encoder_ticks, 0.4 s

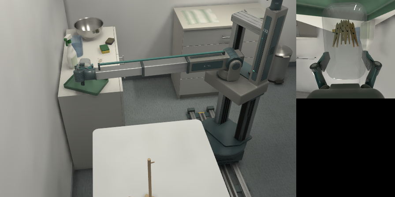R joints 24 90 278 278 -72 -99 -87, 864 -591 138, -51 -80 -30, 84 -54 0, 89. Torso joints 518. Base. Camera 1549 1221 1388, -43 -64 -64, -83 56 0
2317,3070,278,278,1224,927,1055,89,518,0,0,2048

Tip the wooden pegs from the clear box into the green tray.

2302,3050,280,280,1133,913,1064,84,518,0,0,2048
